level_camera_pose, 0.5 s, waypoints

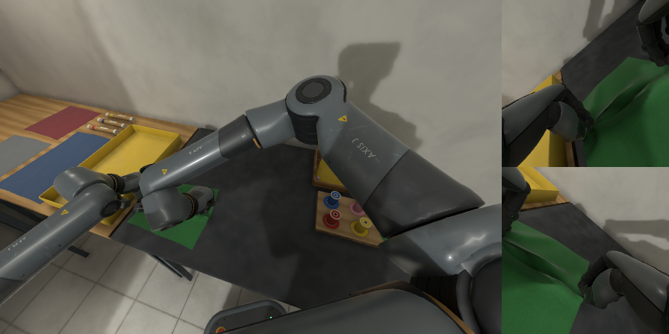R -157 529 288, 0 100 0, 30 0 95, 0, tips 17 44 121, 24 53 125, 6 51 122, -14 43 57. L -336 530 338, 0 100 0, -30 0 -95, 0, tips 16 -41 122, 24 -48 124, 6 -44 123, -14 -43 56. Base. Head -12 48. Camera 553, 0 74 67, 100 0 0
R461632322500600500530500595000t500500500i500500500m500500500r500500500 L416632335500600500470500405000t500500500i500500500m500500500r500500500 B500500500 E500500

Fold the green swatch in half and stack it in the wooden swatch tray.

R459632323500600500530500595048t500470503i503525501m500528503r500498509 L416633335t505474487i499516492m500511493
